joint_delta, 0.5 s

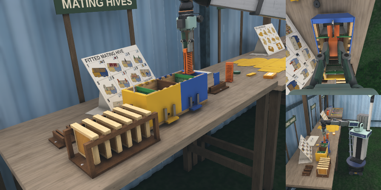R joints 19 105 169 169 0 -105 -47, 782 -245 258, 0 0 -100, -47 88 0, 17. Torso joints 644. Camera 1206 748 408, -19 -93 -31, -97 23 -10

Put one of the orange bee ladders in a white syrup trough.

R500459494494500542500483
